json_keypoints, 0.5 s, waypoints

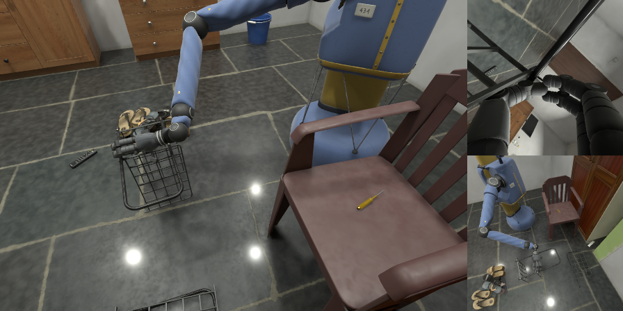R 902 -754 416, 55 -79 -27, 63 19 75, 0, tips 0 -7 158, 15 6 160, -15 5 159. Camera 1306 -8 1090, -62 -34 -71, -46 89 -2
{"arm": {"points": [836.6, -658.8, 448.2, 896.1, -755.8, 408.7, 908.8, -752.1, 423.7], "thumb": [0.0, -7.1, 158.0], "index": [15.2, 5.6, 159.6], "middle": [-15.2, 5.5, 159.4]}}

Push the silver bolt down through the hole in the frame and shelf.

{"arm": {"points": [836.9, -660.5, 451.4, 896.4, -757.4, 411.9, 909.1, -753.7, 427.0], "thumb": [0.0, -6.2, 157.1], "index": [15.2, 4.6, 159.6], "middle": [-15.2, 4.4, 159.3]}}
